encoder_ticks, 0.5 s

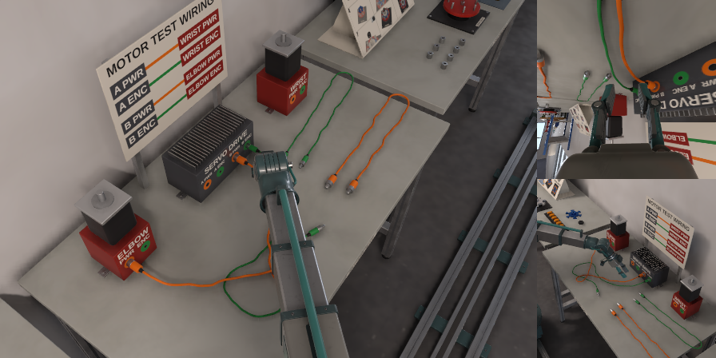R joints 45 85 122 116 -3 -47 4, 633 -599 101, 41 -46 -79, 75 66 0, 38. Torso joints 648. Base. Camera 111 112 1152, 37 -51 -77, -81 -58 0
2563,3019,122,116,2018,1508,2096,38,648,0,0,2048

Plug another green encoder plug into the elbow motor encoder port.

2474,3006,94,89,1675,1333,2749,38,648,0,0,2048
